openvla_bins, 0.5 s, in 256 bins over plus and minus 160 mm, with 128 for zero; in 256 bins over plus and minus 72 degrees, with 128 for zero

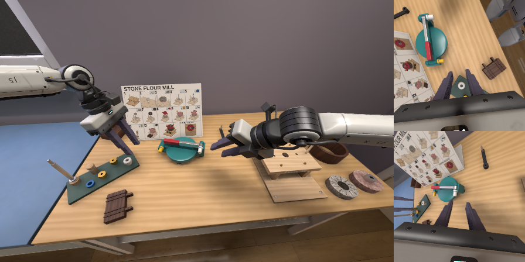R 82 70 477, -47 31 83, 81 52 26, 40. L -243 60 493, 25 75 62, -18 66 -73, 40. Base. Camera 520, 0 -74 -67

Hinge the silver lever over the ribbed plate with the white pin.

done
